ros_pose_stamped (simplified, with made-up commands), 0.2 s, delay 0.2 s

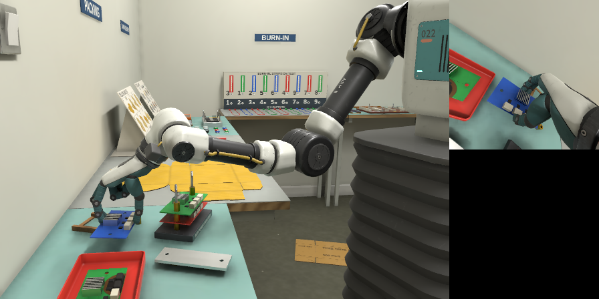R 622 -299 864, 5 -3 -100, 89 -45 6, 55, tips 15 11 125, 24 81 125, 7 81 125, -10 40 59, -21 40 53. Base. Camera 757 500 1190, -42 -88 -22, -90 43 0
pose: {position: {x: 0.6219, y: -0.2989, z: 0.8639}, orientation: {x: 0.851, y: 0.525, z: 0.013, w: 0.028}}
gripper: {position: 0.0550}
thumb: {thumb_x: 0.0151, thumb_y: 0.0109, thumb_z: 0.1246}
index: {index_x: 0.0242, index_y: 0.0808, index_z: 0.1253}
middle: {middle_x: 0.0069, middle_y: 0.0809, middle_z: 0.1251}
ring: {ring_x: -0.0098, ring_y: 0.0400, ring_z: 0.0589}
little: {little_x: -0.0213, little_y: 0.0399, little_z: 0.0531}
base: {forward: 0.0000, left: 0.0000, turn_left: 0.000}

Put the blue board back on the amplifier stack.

pose: {position: {x: 0.5686, y: -0.3061, z: 0.9450}, orientation: {x: 0.878, y: 0.478, z: 0.013, w: 0.028}}
gripper: {position: 0.0405}
thumb: {thumb_x: 0.0160, thumb_y: 0.0289, thumb_z: 0.1227}
index: {index_x: 0.0225, index_y: 0.0714, index_z: 0.1245}
middle: {middle_x: 0.0065, middle_y: 0.0715, middle_z: 0.1233}
ring: {ring_x: -0.0098, ring_y: 0.0415, ring_z: 0.0561}
little: {little_x: -0.0211, little_y: 0.0405, little_z: 0.0524}
base: {forward: 0.0001, left: 0.0001, turn_left: 0.000}
